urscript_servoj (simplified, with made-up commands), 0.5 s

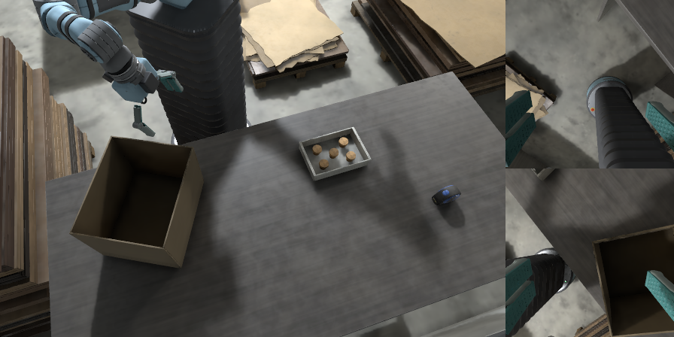R joints 9 110 76 119 -92 -17, 323 -532 388, 24 15 -96, 10 -99 -13, 120. L joints 104 0 3 0 -108 0, 552 212 354, 0 0 -100, 0 -100 0, 120. Torso joints 502. Camera 763 -887 1068, -23 41 -88, 89 46 -2
right: servoj([0.1604, 1.9261, 1.3285, 2.0805, -1.6083, -0.2926])
right: rq_move(0)
left: servoj([1.8229, 0.0004, 0.0513, 0.0008, -1.8779, -0.0003])
left: rq_move(0)
set_torso([0.502])

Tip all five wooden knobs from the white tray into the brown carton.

right: servoj([0.4262, 1.3282, 1.3059, 1.6200, -1.5712, -0.4652])
left: servoj([1.8138, 0.0020, 0.0684, 0.0001, -1.8856, -0.0019])
